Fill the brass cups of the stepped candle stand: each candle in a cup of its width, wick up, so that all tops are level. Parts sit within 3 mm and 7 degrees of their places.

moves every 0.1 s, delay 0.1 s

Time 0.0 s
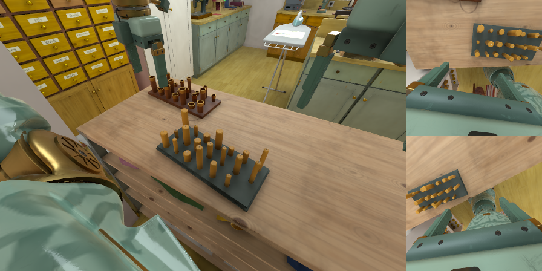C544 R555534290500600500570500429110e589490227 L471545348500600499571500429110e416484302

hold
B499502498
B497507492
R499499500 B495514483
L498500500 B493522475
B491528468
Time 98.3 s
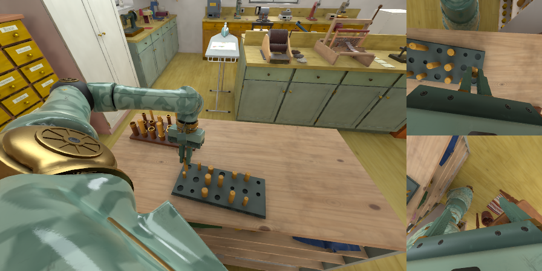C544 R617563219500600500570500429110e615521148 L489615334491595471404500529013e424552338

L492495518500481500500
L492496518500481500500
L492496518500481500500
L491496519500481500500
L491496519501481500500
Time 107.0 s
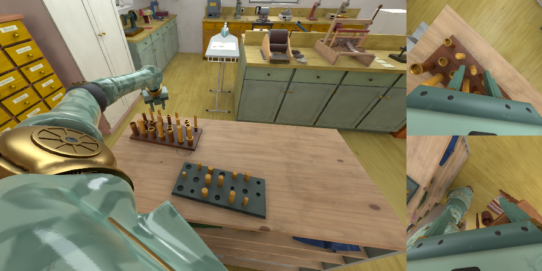C544 R617564219500600500570500429110e615521148 L449619423490595529594500535043e429555340

L524476471499511500500
L531489461498514500500
L533499457498516499500
L535505455498517499500
L535507455497517500500
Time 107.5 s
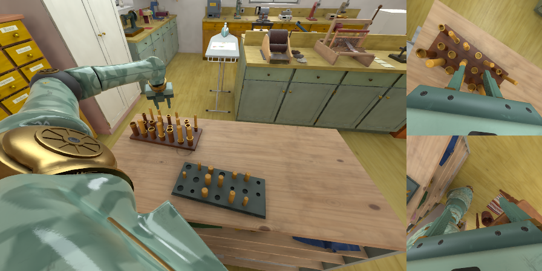C544 R617564219500600500570500429110e615521148 L461609407496596529599500514043e418545335

L535507455497517500500
L535507455497517500500
L535507455497517500500
L536508454497517500500
L535508454497516500500
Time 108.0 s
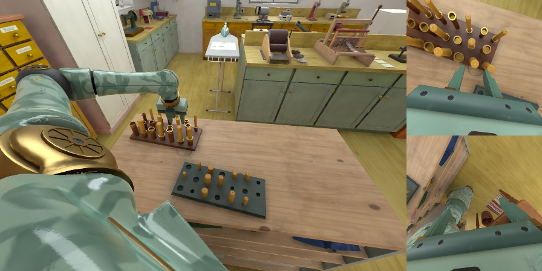C544 R617564219500600500570500429110e615521148 L480612383504597526599501483043e416543334

L535507454497516500500
L534507455498517501500
L534507454498517501500
L534507455498516500500e521519509
L534506455498516501500
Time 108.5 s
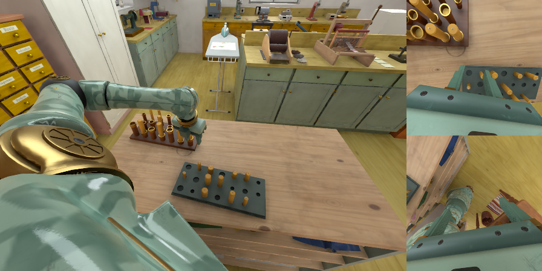C544 R617564219500600500570500429110e615521148 L498616358510598520589501454043e422551337

L535506454498517501500
L535507454498517501500
L534506455498516501500
L534506455498516501500
L533507456498516501500
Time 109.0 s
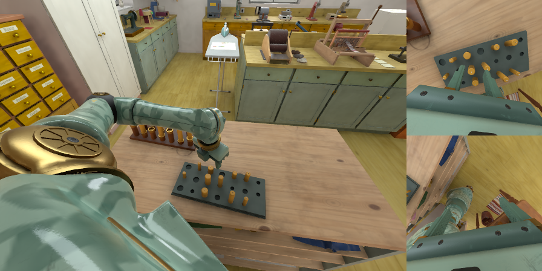C544 R617564219500600500570500429110e615521148 L517620334513598514570501429043e439565341

L531508458498515501500
L526510465499513501500
L516512478500508501500
L508512488499504500500
L502509496
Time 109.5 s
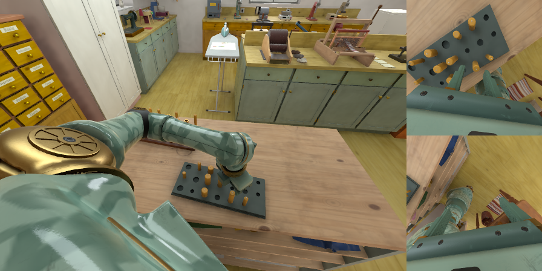C544 R617564219500600500570500429110e615521148 L531625314513599509550501414043e458576341

L500505500500500500500
hold
hold
hold
hold
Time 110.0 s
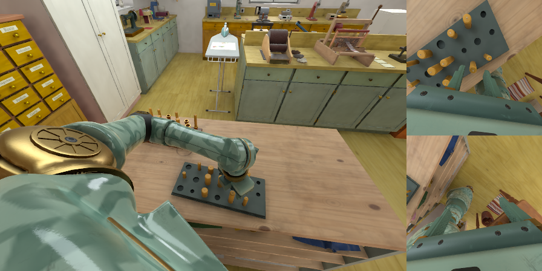C544 R617564219500600500570500429110e615521148 L532627313513599508549501413043e459578340

hold
L498506500
L498514500
L498518500
L499519500
L499514500
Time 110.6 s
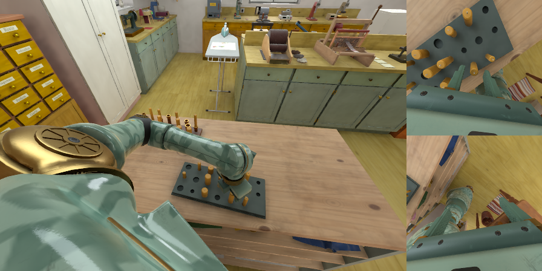C544 R617564219500600500570500429110e615521148 L532633313513599508549501413043e458580338

L500508500
hold
hold
hold
L499500500500500500460
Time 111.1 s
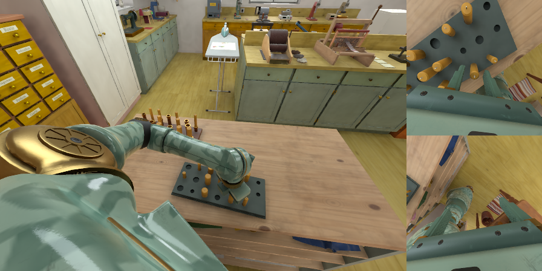C544 R617564219500600500570500429110e615521148 L532637313513599508549501413043e457582337

L499500500500500500460
L500499500500500500472
hold
L500494500
L500484500
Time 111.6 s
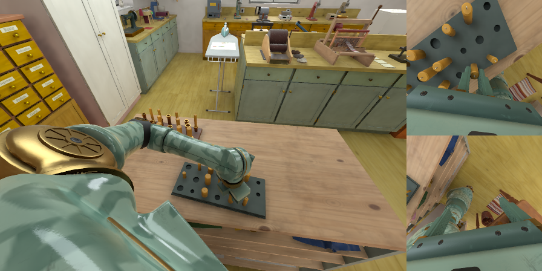C544 R617564219500600500570500429110e615521148 L532636313513599508549501413018e457582337

L498471502
L495460506
L490455513
L484457522500500500500
L477464530e469472507
